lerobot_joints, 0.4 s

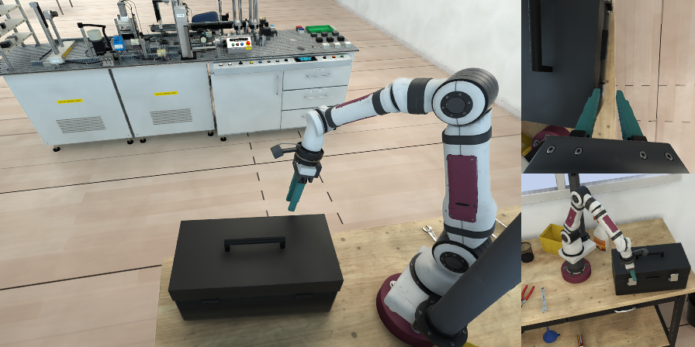R joints -1 17 111 3 59 105, 369 65 186, 5 25 -97, 74 -65 -13, 30. Camera 48 498 775, 53 -52 -67, -70 -71 0
{"j1.pos": -0.5, "j2.pos": 17.1, "j3.pos": 110.6, "j4.pos": 3.2, "j5.pos": 59.3, "j6.pos": 104.9, "grip.pos": 38}

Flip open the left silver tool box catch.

{"j1.pos": -0.8, "j2.pos": 19.8, "j3.pos": 113.7, "j4.pos": 7.0, "j5.pos": 52.8, "j6.pos": 104.5, "grip.pos": 38}
